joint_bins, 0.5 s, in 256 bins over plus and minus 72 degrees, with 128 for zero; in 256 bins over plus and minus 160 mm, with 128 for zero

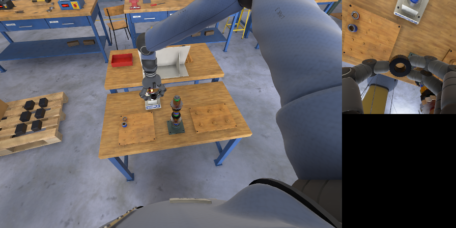R joints 103 16 -126 94 -56 10 -119, 793 -26 254, 1 1 -100, 29 -96 -1, 32, tips 0 -28 158, 15 27 160, -15 26 160. Torso joints 894. Base. Head -11 52. Camera 133 -17 931, 60 -11 -80, -18 -98 0

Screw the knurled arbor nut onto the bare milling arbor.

141 138 123 144 129 131 94 28 128 128 128 128 128 128 128 128 128 128 128 128 128 128 128
